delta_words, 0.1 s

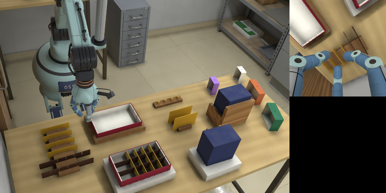R -134 856 805, 0 100 0, -62 0 -78, 29, tips 0 -25 147, 18 10 147, -18 11 147. Camera 1067, 7 68 73, 100 -10 0

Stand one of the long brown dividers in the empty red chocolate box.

R left 11 down 22 near 23 cw 27 close 14t500507498i489493495m511494495
